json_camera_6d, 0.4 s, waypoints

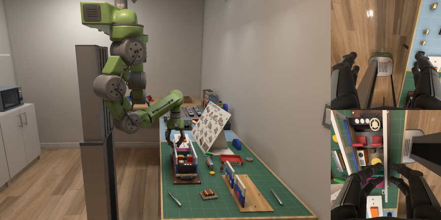R 52 185 1201, -1 97 23, -100 0 -4, 14, tips 19 -15 146, 18 15 146, -18 15 146, -18 -15 146. L -191 -8 1723, 0 97 23, 100 -1 5, 126, tips 18 74 147, 18 -74 147, -18 -74 147, -18 74 147. Base. Camera 1407, 0 -97 -24
{"right": {"position": [0.052, 0.185, 1.201], "rotation": [0.040, 0.235, -0.971, -0.999, 0.004, -0.040], "gripper": 0.014, "thumb": [0.019, -0.015, 0.146], "index": [0.018, 0.015, 0.146], "middle": [-0.018, 0.015, 0.146], "ring": [-0.018, -0.015, 0.146]}, "left": {"position": [-0.191, -0.008, 1.723], "rotation": [-0.046, -0.232, 0.972, 0.999, -0.011, 0.045], "gripper": 0.126, "thumb": [0.018, 0.074, 0.147], "index": [0.018, -0.074, 0.147], "middle": [-0.018, -0.074, 0.147], "ring": [-0.018, 0.074, 0.147]}, "base": [0.000, 0.000, 0.000]}

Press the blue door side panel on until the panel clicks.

{"right": {"position": [0.052, 0.187, 1.201], "rotation": [0.040, 0.235, -0.971, -0.999, 0.004, -0.041], "gripper": 0.004, "thumb": [0.019, -0.009, 0.146], "index": [0.018, 0.009, 0.146], "middle": [-0.018, 0.008, 0.147], "ring": [-0.018, -0.009, 0.146]}, "left": {"position": [-0.191, -0.008, 1.723], "rotation": [-0.046, -0.232, 0.972, 0.999, -0.010, 0.045], "gripper": 0.126, "thumb": [0.018, 0.074, 0.147], "index": [0.018, -0.074, 0.147], "middle": [-0.018, -0.074, 0.147], "ring": [-0.018, 0.074, 0.147]}, "base": [0.000, 0.000, 0.000]}
